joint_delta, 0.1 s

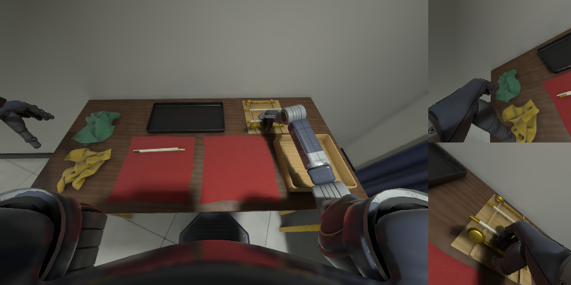R joints 48 41 -60 78 28 -63 12, 594 -277 24, 1 0 -100, 100 1 1, 29, tips 15 24 124, 21 69 125, 5 69 125, -12 69 122, -28 71 109. L joints 96 70 -52 95 67 -90 1, 381 549 263, 0 0 -100, -96 -30 0, 96, tips 15 12 123, 21 -106 124, 4 -106 125, -13 -107 122, -28 -104 102. Torso joints 597. Base. Head 0 57. Camera 101 1 625, 54 0 -84, 0 -100 0

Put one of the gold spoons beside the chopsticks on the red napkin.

R496502500492504499499494t501506499i500497500m500499500r500497500l500497500 L499501500500500500501500 B500500500
